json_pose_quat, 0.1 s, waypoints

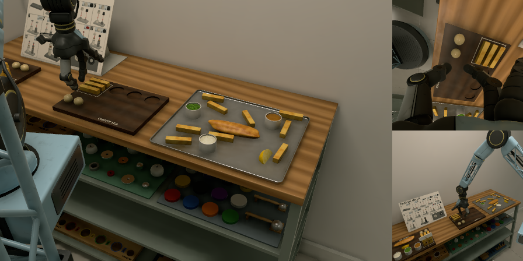R 674 93 976, 5 -1 -100, 99 -12 5, 27, tips 0 -26 176, 30 124 157, 0 24 178, -30 125 157. Camera -404 -406 1600, 80 8 -60, 10 -99 1
{"arm": {"position": [0.674, 0.093, 0.976], "rotation": [0.019, 0.749, 0.662, 0.017], "gripper": 0.027, "thumb": [0.000, -0.026, 0.176], "index": [0.030, 0.124, 0.157], "middle": [0.000, 0.024, 0.178], "ring": [-0.030, 0.125, 0.157]}}

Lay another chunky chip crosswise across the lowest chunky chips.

{"arm": {"position": [0.666, 0.066, 0.980], "rotation": [0.020, 0.809, 0.588, 0.014], "gripper": 0.023, "thumb": [0.000, -0.024, 0.175], "index": [0.030, 0.124, 0.158], "middle": [0.000, 0.022, 0.177], "ring": [-0.030, 0.123, 0.158]}}
